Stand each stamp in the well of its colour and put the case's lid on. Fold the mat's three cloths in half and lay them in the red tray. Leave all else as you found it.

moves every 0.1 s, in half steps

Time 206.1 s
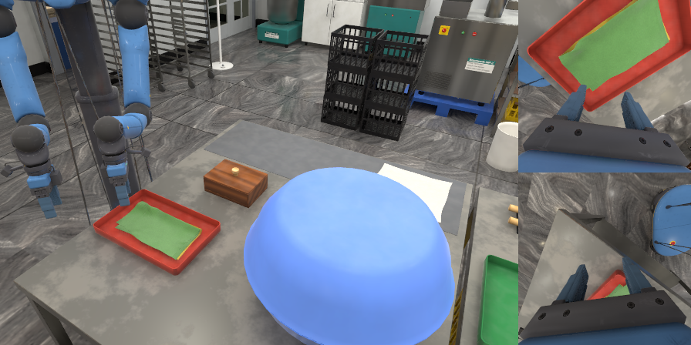C535 R345677454505599487472514595063e304646526 L394677468504599487528486405064e387646551

R496500498
L500500500500500500500
hold
hold
B498502500
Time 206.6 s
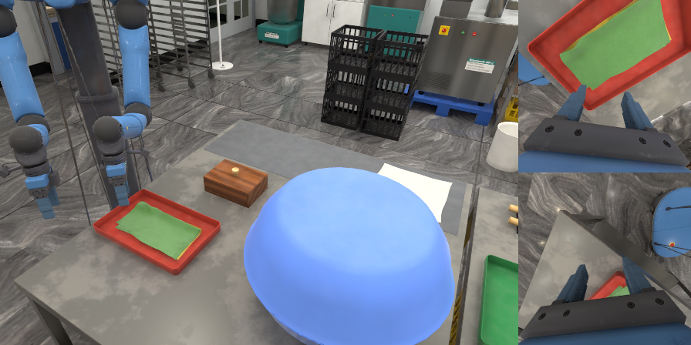C535 R344677453505599487471514595063e303646526 L394677468504599487529486405064e387646551

B495504499
B491507498
B487510497
B483513496
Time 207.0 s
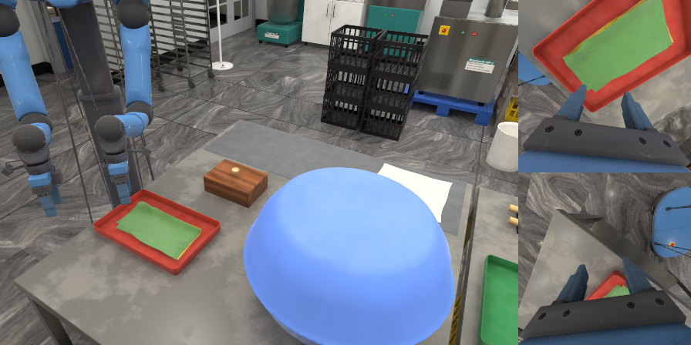C535 R345678457505599487472514595063e305646531 L395678472504599487528486405064e389646555

B480515495
B477518495
B474520494
B471523493
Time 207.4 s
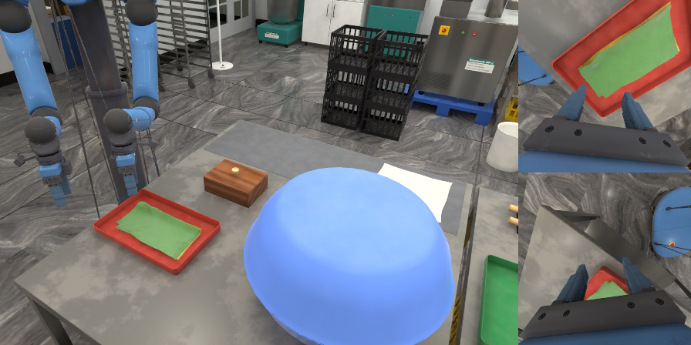C535 R347677467504599487473514595063e308646543 L397677481504599487527486405064e393646566

B468525492
B465527492
B463529492
B461531491
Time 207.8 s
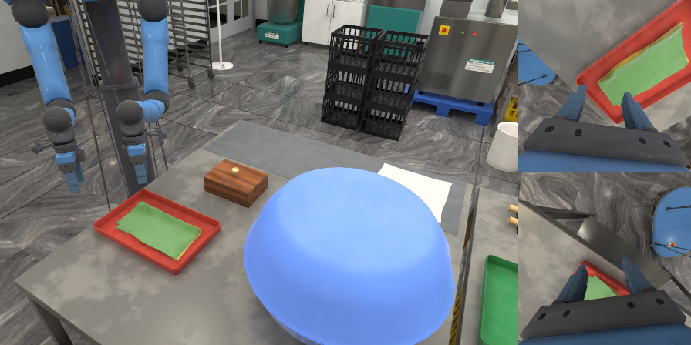C535 R351677487504599487476514596063e314646561 L402677499504599487524486404064e399646583

B459532490
B457534490
B456535490
B455536490
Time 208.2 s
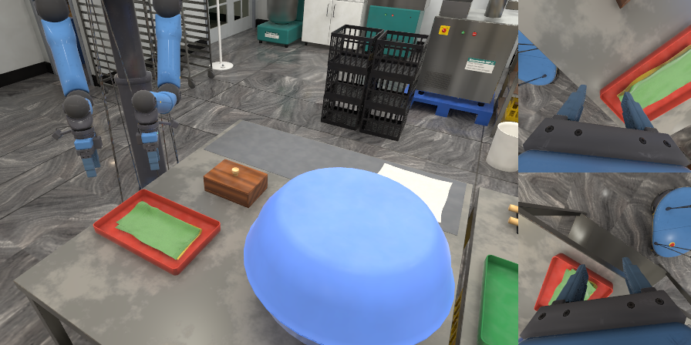C535 R356677506504599487478514597063e322646584 L407677517503599487522486403064e407646603

B454536489
B453537489
B452538489
B452538489
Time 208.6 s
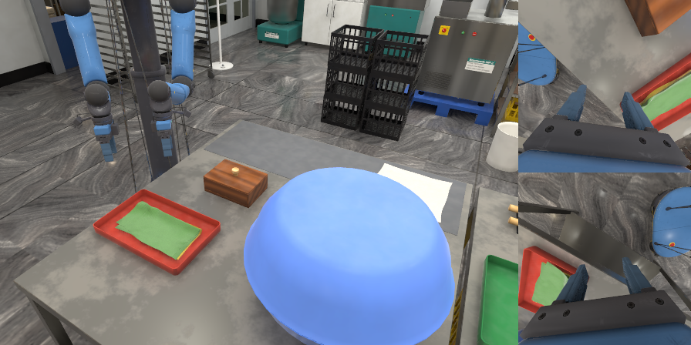C535 R364677533503599487482514597063e331646609 L415677542503599487518486403064e417646625

B452537489
B453537489
B454537489
B455536489
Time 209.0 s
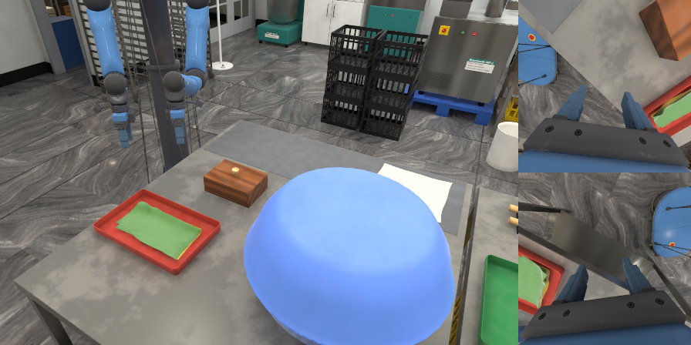C535 R371677557503599486485514598063e342646634 L423677564502599486515486402064e428646647

B456534490
L500500500 B457533490
B460532491
B462531491
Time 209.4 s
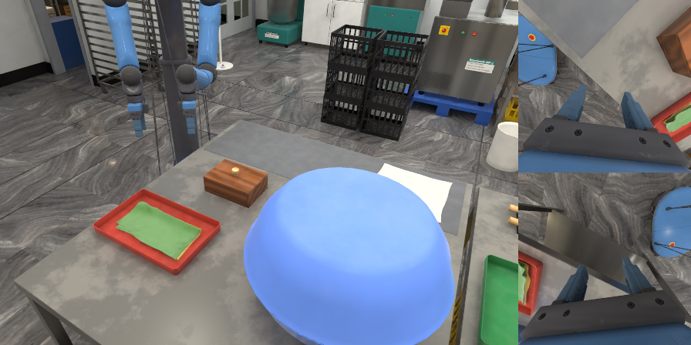C535 R379677578502599486488514598063e352646656 L431677584502599486512486402064e439646667

B464528491
B466526492
B469524493
B472522494
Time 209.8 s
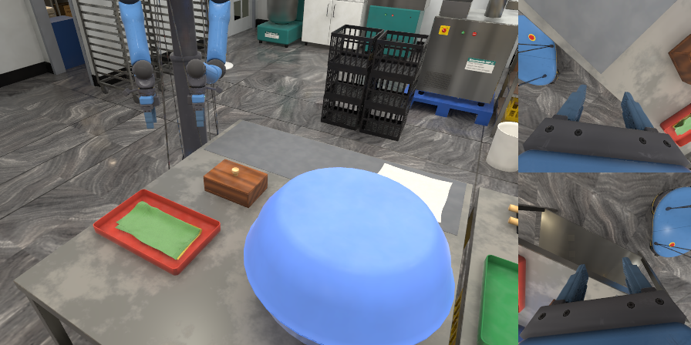C535 R386677595502599486491514599063e360646674 L437677599501599486509486401064e447646682

B475520494
B478518495
B481515496
B484511497
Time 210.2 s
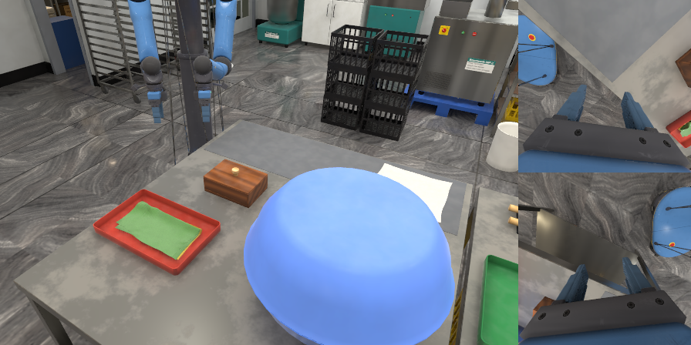C535 R390677606502599486492514599063e366646685 L442677610501599486508486401064e453646692

B488508497
B492506498
B496504499
B499502499
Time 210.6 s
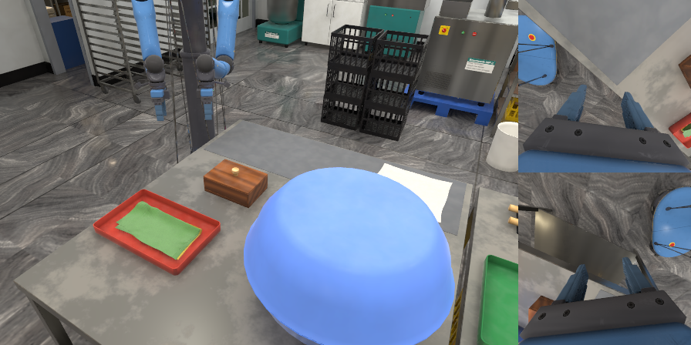C535 R392677610502599486493514599063e368646690 L444677614501599486507486401064e456646696

B499505498
B497511496
B495517493
B494523490
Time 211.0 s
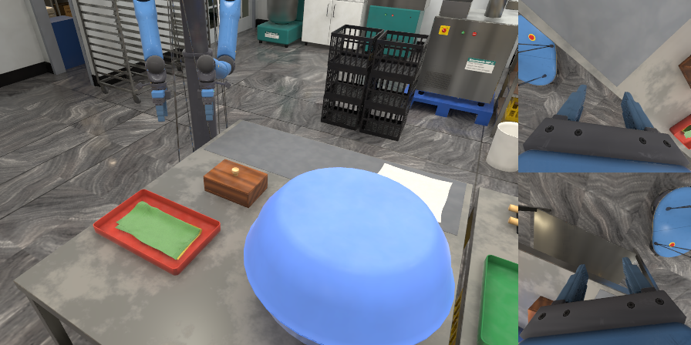C535 R393678611502599486494514599063e372646691 L445678614501599486506486401064e459646696

B492528489
B491533487
B490537485
B489541483
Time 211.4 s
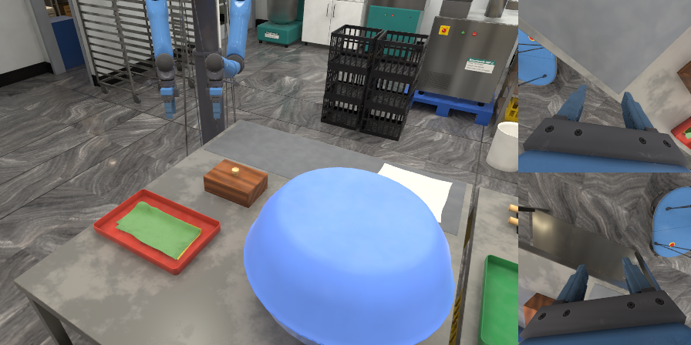C535 R401677616501599486498514599063e383646698 L453677617501599486502486401064e471646699

B488545481
B487548480
B487550479
B486552479
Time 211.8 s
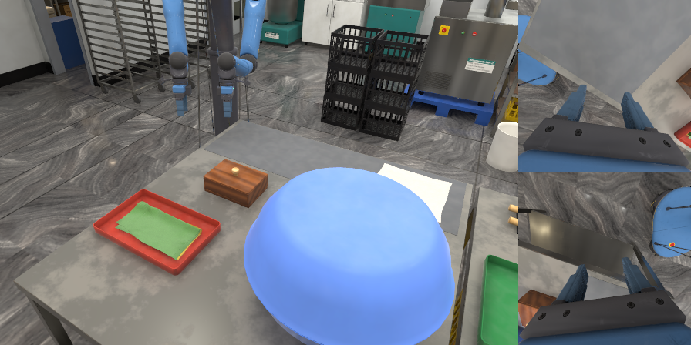C535 R413677623500599486504514599063e400646706 L465677621500599486496486401064e488646702

B486553478
B486554478
B486553478
B486553478
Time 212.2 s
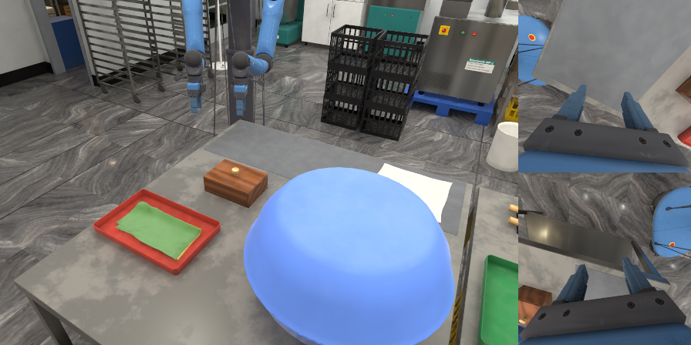C535 R429677632499599486511514598063e421646715 L481677626499599486489486402064e508646705

B487551479
B487549480
B488546481
B489543482
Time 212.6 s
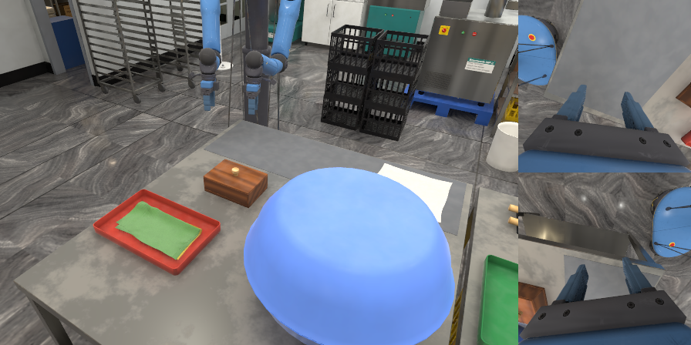C535 R442677637498599486517514598063e440646721 L493677628498599486483486402064e526646705

B490540484
B490535486
B491530488
B493525490
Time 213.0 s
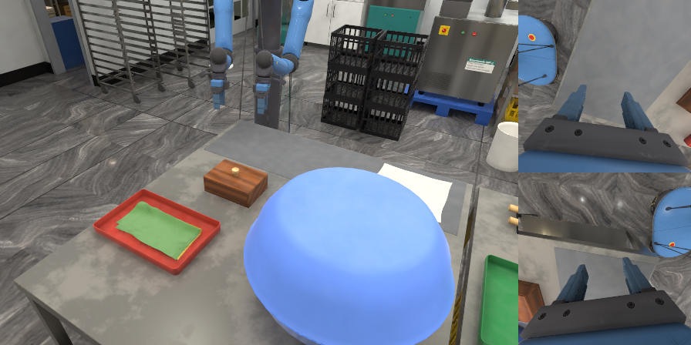C535 R454677641497599486522514597063e454646725 L505677630497599487478486403064e539646705

B495519492
B496514494
R497500499500500500500 B498508496
hold
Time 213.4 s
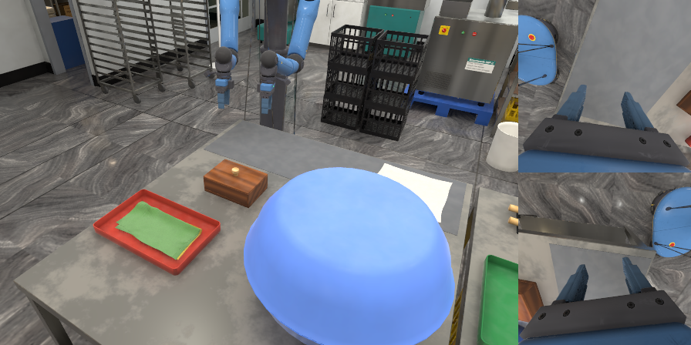C535 R458677643497599486524514596063e460646726 L509677630497599487476486404064e545646705

B501503500
B501508499
R500500500 B502513498
B503518497
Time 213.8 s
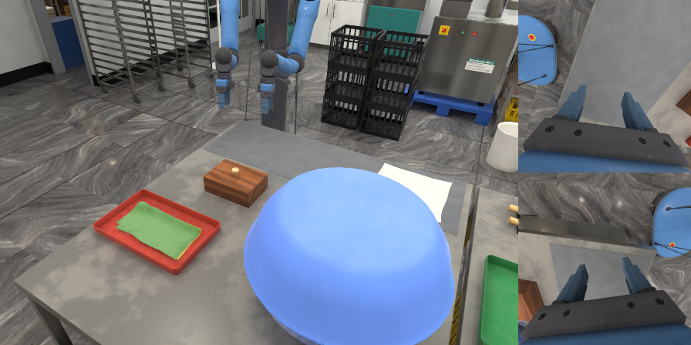C535 R459677642497599486524514596063e462646725 L510677629497599486476486404064e547646704

B504524497
B505529496
B506532495
B506536494
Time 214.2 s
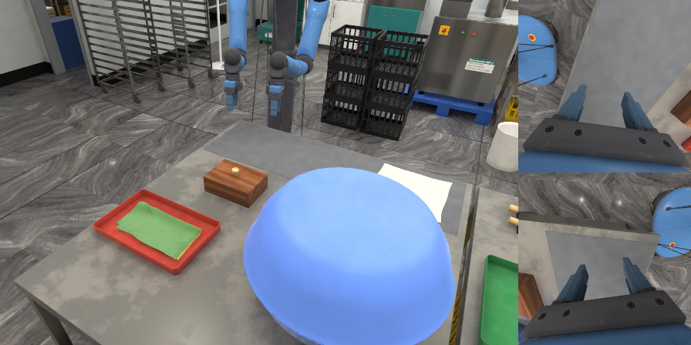C535 R470677637497599486525514596063e473646721 L520677624497599487475486404064e558646698

B507540494
B508544493
B509547492
B509551492
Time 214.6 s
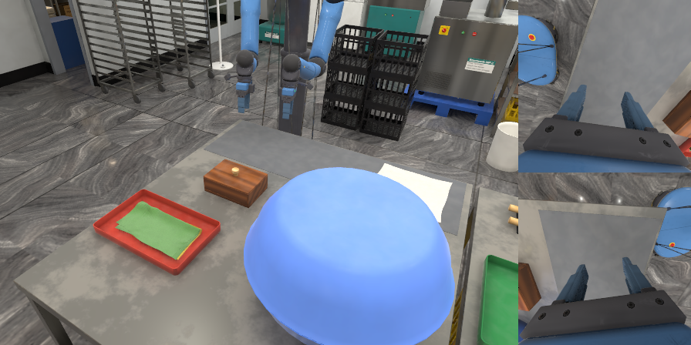C535 R482677632497599486527514595063e490646714 L532677617497599487473486405064e574646689

B510555492
B511558491
B511561490
B511563490
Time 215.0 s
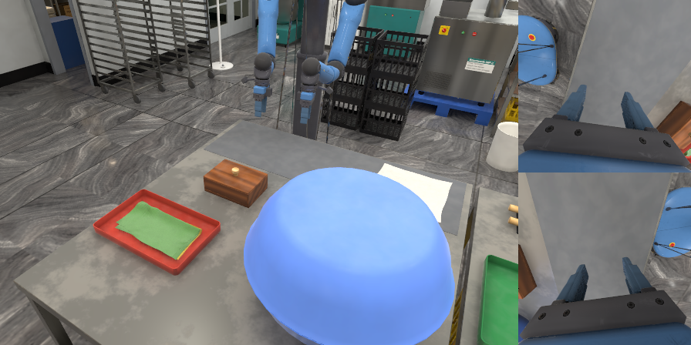C535 R504677621496599487530514594063e512646704 L554677605496599487470486406064e595646677

B512565490
B513567490
B513569490
B513570489
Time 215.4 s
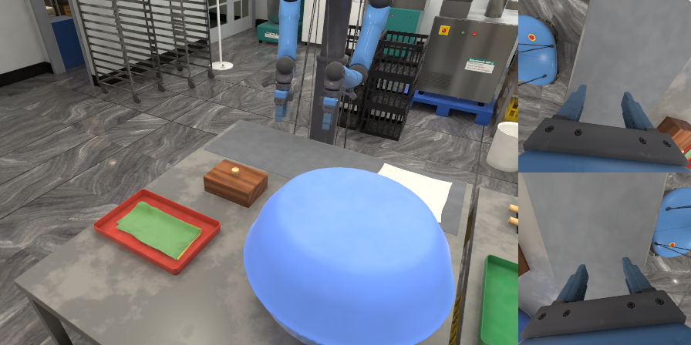C535 R527677608496599487533514593063e537646691 L576677591496599487467486407064e620646662

B513571489
B513571489
B513572489
B513572489
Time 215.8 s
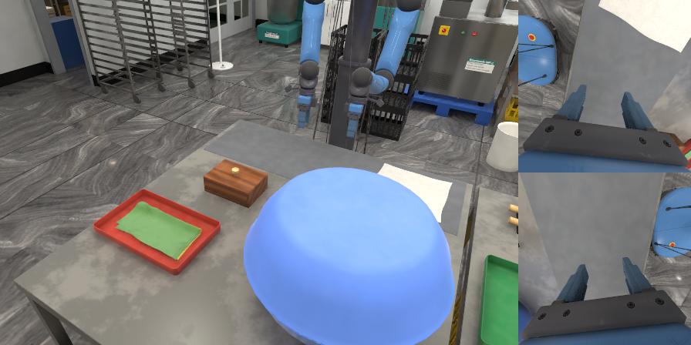C535 R551677595495599487536514592063e564646677 L599677576495599487464486408064e645646645

B513571489
B513570489
B513569489
B513568489
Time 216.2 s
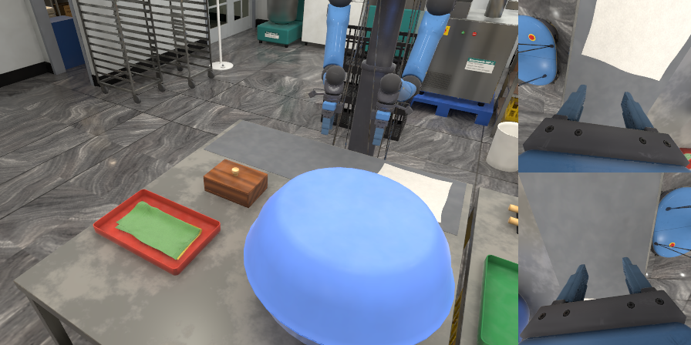C535 R574677580495599487539514591063e590646662 L622677559495599487461486409064e670646627

B512566490
B512564490
B511562491
B511559491
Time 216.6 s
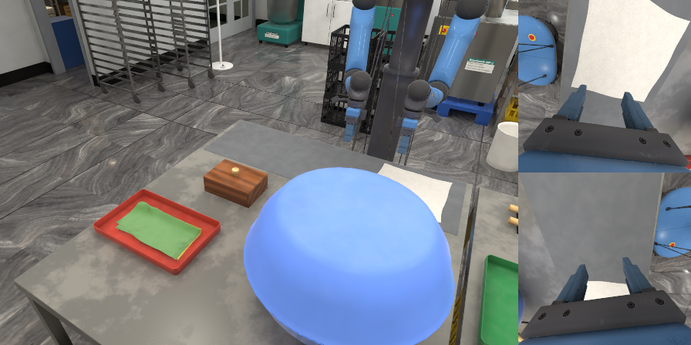C535 R592677568494599487542514590063e613646648 L639677546494599487458486410064e692646610

B510556491
B510553491
B509550492
B508546493
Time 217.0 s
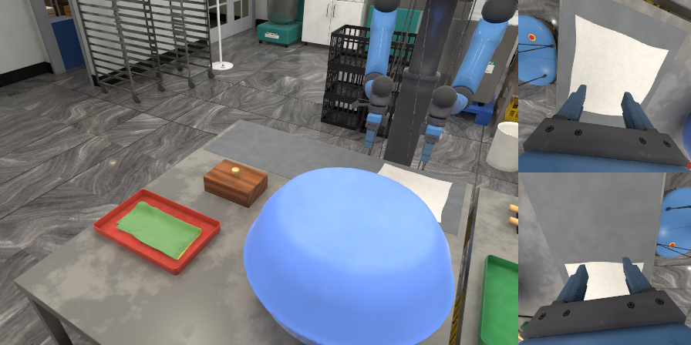C535 R610677556494599487544514589063e632646635 L656677532494599488456486411064e710646596

B507542494
B507538495
B506533495
B505528495
